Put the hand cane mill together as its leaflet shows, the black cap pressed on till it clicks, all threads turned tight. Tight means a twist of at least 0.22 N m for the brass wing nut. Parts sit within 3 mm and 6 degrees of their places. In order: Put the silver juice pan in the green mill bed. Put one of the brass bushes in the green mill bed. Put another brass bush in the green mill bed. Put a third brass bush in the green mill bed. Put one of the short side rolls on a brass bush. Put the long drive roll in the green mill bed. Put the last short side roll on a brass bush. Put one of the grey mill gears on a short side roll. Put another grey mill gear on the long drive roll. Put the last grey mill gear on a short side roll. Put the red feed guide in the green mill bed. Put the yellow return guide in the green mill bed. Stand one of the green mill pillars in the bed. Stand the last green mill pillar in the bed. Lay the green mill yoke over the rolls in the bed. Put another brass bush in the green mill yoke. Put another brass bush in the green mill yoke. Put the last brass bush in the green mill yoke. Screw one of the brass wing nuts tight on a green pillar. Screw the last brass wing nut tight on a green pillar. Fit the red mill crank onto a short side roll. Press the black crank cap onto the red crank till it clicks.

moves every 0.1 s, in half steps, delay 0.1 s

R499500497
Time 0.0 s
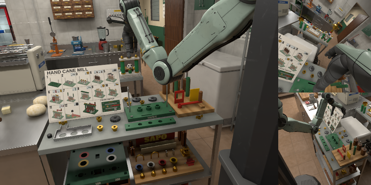C523 R486547507500600500498500600115t519487648i527625649m505626650r484626645e528553430

B500500502
B500500508
B500500518
R499502497 B501500527
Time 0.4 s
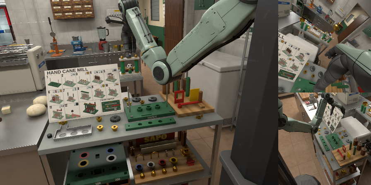C523 R483547505500600500496500600115t519487648i527625649m505626650r484626645e527553429

R497502498 B501500535
B501500543
B502500550
R499502504 B502500555
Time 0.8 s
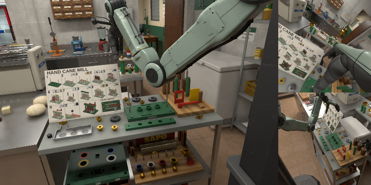C523 R465547493500600500484500599115t519487648i527625649m505626650r484626645e519552425

B502500559
B502500563
R498498493 B502500564
B502500564
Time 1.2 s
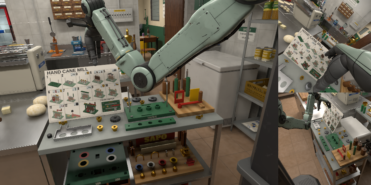C523 R441547471500600500466500594115t519487648i527625649m505626650r484626645e507552415

B502500563
B502500561
B501500558
B499500557
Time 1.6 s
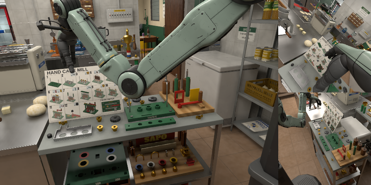C523 R420547446500600500449500586115t519487648i527625649m505626650r484626645e496552402

B499500550
R504498498 B501500540
B502500531
B502500523
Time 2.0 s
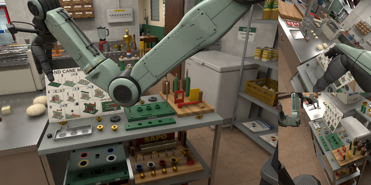C523 R409547421500600500437500578115t519487648i527625649m505626650r484626645e489552388

B502500515
R501500504
hold
hold
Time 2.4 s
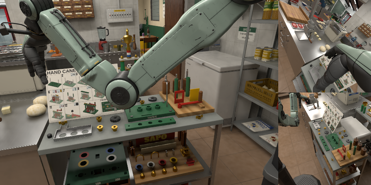C523 R406548416500600500434500575115t519487648i527625649m505626650r484626645e488552385

hold
hold
hold
hold
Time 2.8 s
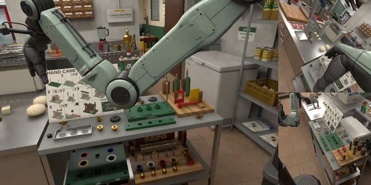C523 R407547417500600500434500576115t519487648i527625649m505626650r484626645e488553385

hold
E499500
E484500
E455500
E422500
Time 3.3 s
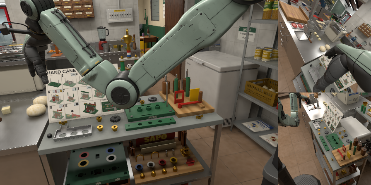C523 R407547417500600500435500576115t519487648i527625649m505626650r484626645e488553385

E396500
E386501
E394501
E420500
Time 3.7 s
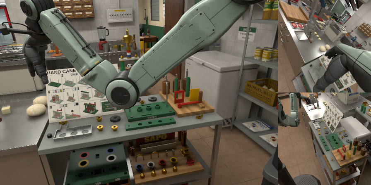C523 R407547417500600500435500576115t519487648i527625649m505626650r484626645e488553385

hold
hold
hold
hold
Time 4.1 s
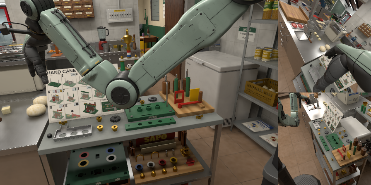C523 R407547417500600500434500576115t519487648i527625649m505626650r484626645e488552385

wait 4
Ri501500500r500494501
Ri502500500m501500500r500468498
Ri503500500m502500500r501430472
Rm503500500r502431442
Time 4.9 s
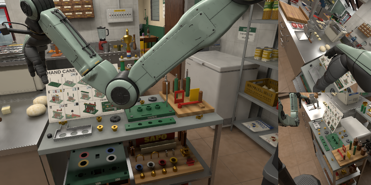C523 R407547417500600500434500576115t519487648i528625649m505626650r484616646e488552385

Rr505460441
Rr503489464
hold
Rr500499494
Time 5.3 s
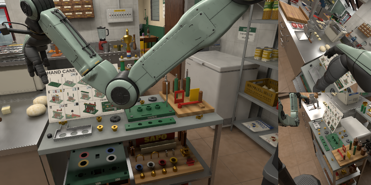C523 R407547417500600500435500576115t519487647i530625649m508626650r486549586e488552385

R499500502500498500500t500503501i500495501m500497500
R499504506500494500500t500506501i500491501m500494500r500501497
R497512517500490500500t500509501i500489500m500491500
R496526528500482500500t500510501i500489500m500489500
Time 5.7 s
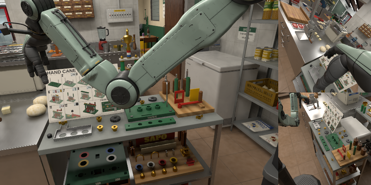C523 R406548417500600500433500574112t520490648i530620650m508623650r486548580e488553386

R492538537500474500500t500510500i500490500m500489500
R488548544499470502500t500511500i500490500m500489500
R489552547499468502500t500510500i500489500m500489500
R491554548499466502500t500510500i501489500m500489500
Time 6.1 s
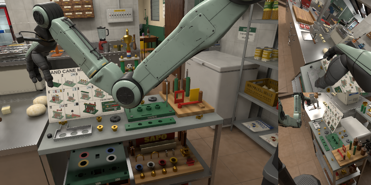C523 R404556425500600500420500561086t520503649i530606650m508610650r487549580e492555391

R488554549501464503500t500510500i501489500m500489500
R488554549502464501500t500509500i500489500m500489500
R491554548500466500500t500509500i500495500m500489500
R490554550499466502500t500510500i500495500m500495500
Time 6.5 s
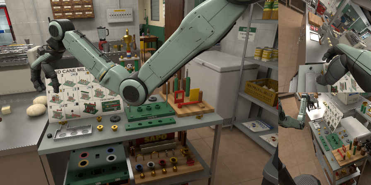C523 R402568435501600500407501537060t520515649i531592650m508596650r487549580e497557399

R488556549501466503500t500503500i500499500m500499500
R488554549501466503500t500504499i500495499m500497499r500500499
R489552547499466502500t500499500i500499500m500499500r499500500
R489552547499468502500t500501500r499500500
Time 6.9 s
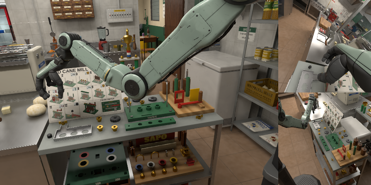C523 R400580446501600500401501511048t520522649i531588650m508590650r487549580e499555407

R490548545501468503500t500510499i499496500m500496500r500500499
R490542541501472503500t500501500i500501500m500499500r501500500
R493534533502478501500t500501500i500501500
R495524520502484501500r500500501
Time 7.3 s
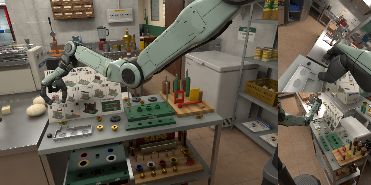C523 R397591456500600500401500487039t520528648i530585650m508587650r486549579e496547416

R497514512500490500500
hold
hold
hold
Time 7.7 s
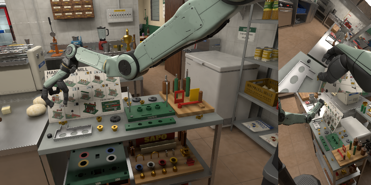C523 R397595459501600500402501479043t520525649i531587650m508588650r487549580e494542420

R500502500
R500514500e503516499
R500528500e503534499
R500542500e503546499
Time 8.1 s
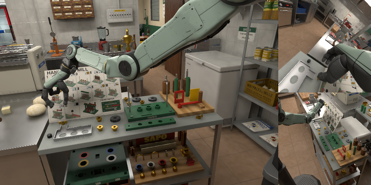C523 R397596459500600500402500479043t520525649i531587650m508588650r487549580e494543420

R500550500e501546498
R500556500e503546499
R500550500e501544498
R500544500e501544498
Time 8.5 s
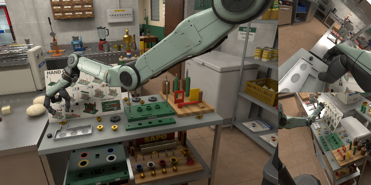C523 R397607459500600500402500479043t520525649i531587650m508588650r487549580e494553420

R500538500e501544498
R500528500e501542498
R500512500
hold
